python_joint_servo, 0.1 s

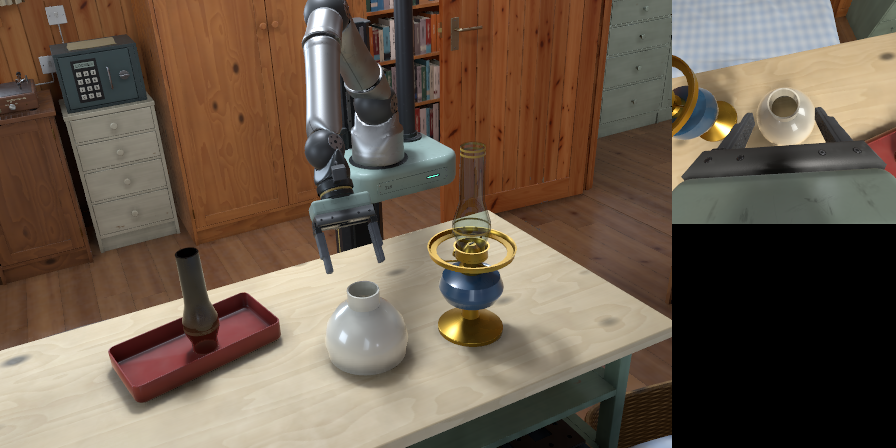R joints 49 38 19 94 36 15 116, 637 -343 973, 66 -8 -74, -11 -99 0, 88. Torso joints 516. Base. Camera 1594 -742 1567, -84 32 -45, 39 92 -8
arm.servo_j([0.862, 0.668, 0.328, 1.642, 0.632, 0.268, 2.021])
arm.gripper.move(0.088)
torso.move(0.516)
base.move(0.000, 0.000, 0.000)

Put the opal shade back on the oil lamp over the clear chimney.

arm.servo_j([0.867, 0.674, 0.334, 1.643, 0.635, 0.262, 2.014])
